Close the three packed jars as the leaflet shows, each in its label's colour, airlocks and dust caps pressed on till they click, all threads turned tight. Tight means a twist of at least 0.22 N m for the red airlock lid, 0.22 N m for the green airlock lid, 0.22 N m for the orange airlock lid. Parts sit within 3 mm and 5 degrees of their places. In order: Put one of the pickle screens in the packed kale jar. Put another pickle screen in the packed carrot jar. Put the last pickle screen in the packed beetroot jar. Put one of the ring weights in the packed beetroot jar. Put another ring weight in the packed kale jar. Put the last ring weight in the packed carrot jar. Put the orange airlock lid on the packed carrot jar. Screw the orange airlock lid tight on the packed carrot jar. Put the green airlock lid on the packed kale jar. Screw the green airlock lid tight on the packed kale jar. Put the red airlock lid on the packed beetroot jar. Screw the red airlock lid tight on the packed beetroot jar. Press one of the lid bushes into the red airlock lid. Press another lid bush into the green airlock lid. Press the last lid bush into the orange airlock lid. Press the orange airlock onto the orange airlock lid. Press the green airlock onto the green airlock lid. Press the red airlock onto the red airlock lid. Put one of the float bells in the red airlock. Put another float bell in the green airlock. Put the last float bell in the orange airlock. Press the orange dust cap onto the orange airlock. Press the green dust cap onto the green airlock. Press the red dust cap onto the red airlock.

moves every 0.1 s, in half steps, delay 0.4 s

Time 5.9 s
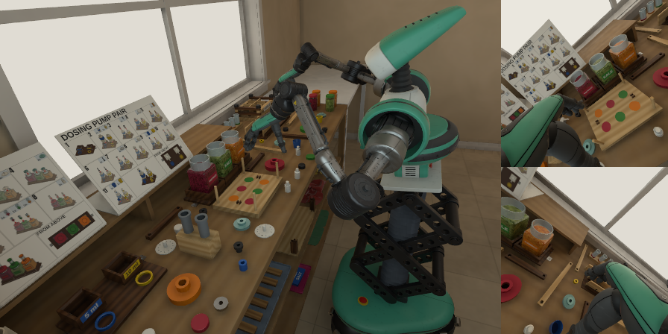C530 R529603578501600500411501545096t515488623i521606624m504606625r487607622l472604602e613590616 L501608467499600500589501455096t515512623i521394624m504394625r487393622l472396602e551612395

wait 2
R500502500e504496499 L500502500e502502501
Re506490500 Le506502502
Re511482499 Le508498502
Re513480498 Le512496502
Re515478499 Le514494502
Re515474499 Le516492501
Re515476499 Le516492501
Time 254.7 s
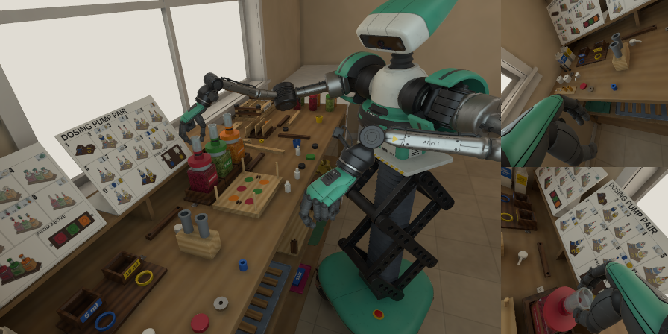C530 R436610498500600498404500471028t514524624i524566625m507567625r490543556l478542551e524592551 L530619385500600500596500528038t515480625i524427625m507427626r490460566l479461560e635575367

R498526499
R497526501
hold
hold
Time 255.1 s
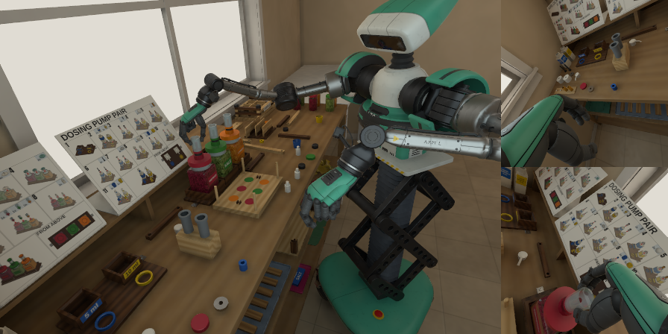C530 R436610498499600498404499471027t514524624i525566625m507567625r490543556l478542551e525593551 L530619385500600500596500528038t515480625i524427625m507427626r490460566l479461560e635575367

R498518499
R498512499
R501504498
R501498498
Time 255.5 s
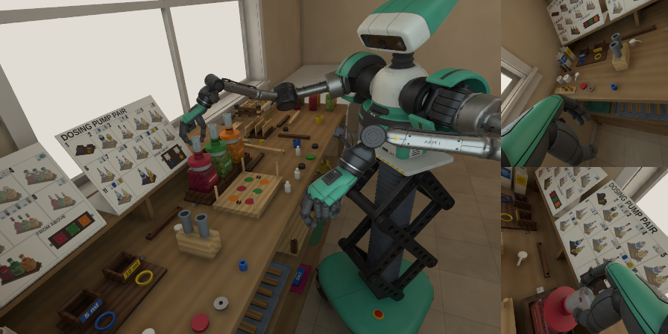C530 R436611498499600497404498471027t514524624i525566625m507567625r490543556l478542551e525593551 L530619385500600500596500528038t515480625i524427625m507427626r490460566l479461560e635575367

R501496498
R501494498
R501492498
hold
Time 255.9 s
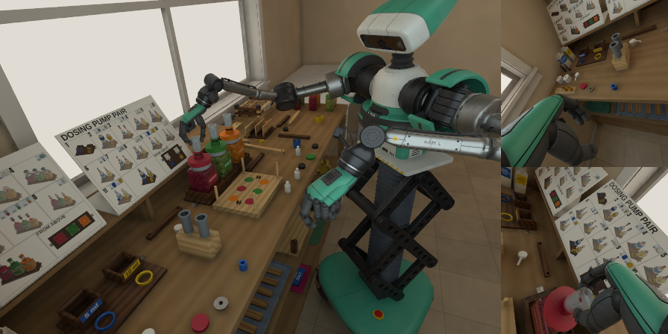C530 R436610498500600498404499471028t514524624i525566625m507567625r490543556l478542551e525592551 L530619385500600500596500528038t515480625i524427625m507427626r490460566l479461560e635575367

hold
Rt502513497i499494499m500494498
R500496500t500501500i500501500m500500501
Rt500499500m500501500
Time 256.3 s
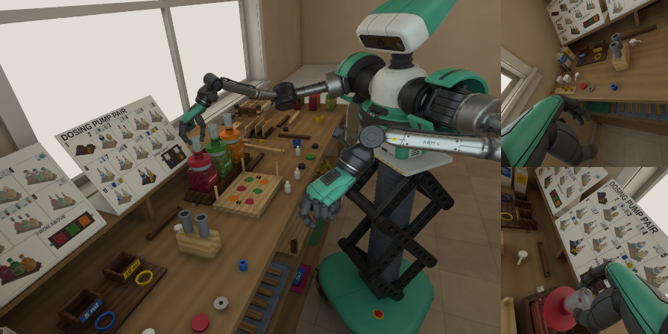C530 R436610498501600498404500471028t514523624i525566625m507567625r490543556l478542551e524592551 L530619385500600500596500528038t515480625i524427625m507427626r490460566l479461560e635575367

Rt500499500i500502500m500502500
Rt500499500i500502500m500502499
Rt500498500i500503500m500503500
Rt501493500i500508500m500508500r500499504l500499503
Rt501494500i499508500r500499503
R502502501t501497500r500498507l501498506
Rr500499504l500499504
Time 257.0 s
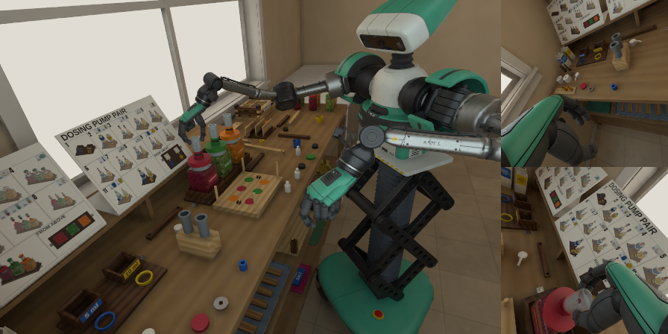C530 R436609498500600498404500471033t514520624i525568625m507569625r490543556l478542551e524592551 L530619385500600500596500528038t515480625i524427625m507427626r490460566l479461560e635575367

R501500503t501501500l500500503
Rr500500502l500500502
Rr500500502
Rr500500502
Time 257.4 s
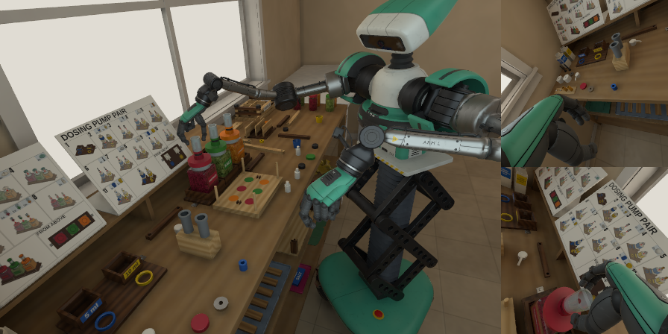C530 R436610498500600498404500471047t514515624i524576625m507577626r490541560l478540554e524592551 L530619385500600500596500528038t515480625i524427625m507427626r490460566l479461560e635575367

R500490500t500505500i500495500m500495500r500500503l501499502
R500470500
R515452500500502500500t500505500i500495500m500495500
R541440505500506500500i500499500
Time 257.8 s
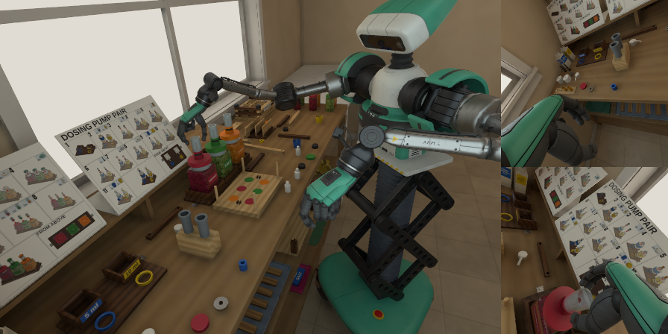C530 R436610499500600498404500471046t515516624i524577625m507577626r490541564l478540558e524592551 L530619385500600500596500528038t515480625i524427625m507427626r490460566l479461560e635575367

R570452510502510501500t500511498i499495499m499495498r500500498l500501498
R595476512502512501500t500502500i500499500m500499500r500499500l500500499
R609504508501514498500t500499500m500501500l501500500
R613522503501516498500r500500501l500500501e521542551
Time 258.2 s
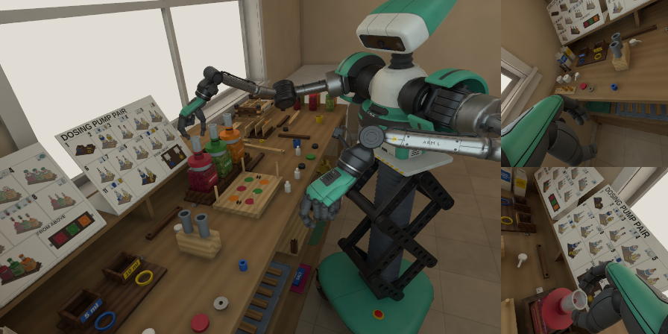C530 R438603499500600498404500472036t515521624i524572625m507572625r490541566l479539560e524590551 L530619385500600500596500528038t515480625i524427625m507427626r490460566l479461560e635575367

R611534494501518498500e522538543
R609540489501520496500
R605546486501520496500
R604548483501520498500e516526516
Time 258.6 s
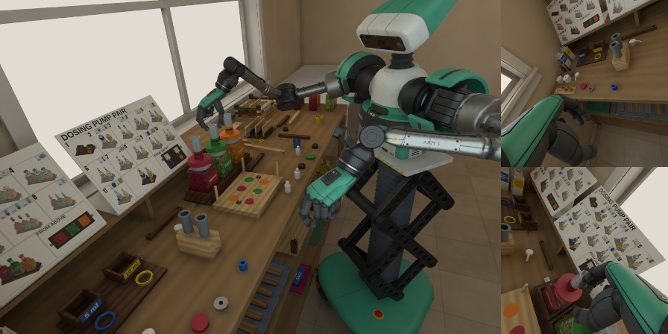C530 R457599501499600498402499482032t515524624i524570625m506571625r490540566l479539559e527596561 L530619385500600500596500528038t515480625i524427625m507427626r490460566l479461560e635575367

R603552481501520498500e510504522
R601554480503520497500e503488524
R598558481503518497500e499480516
R594564482501518498500e497480510
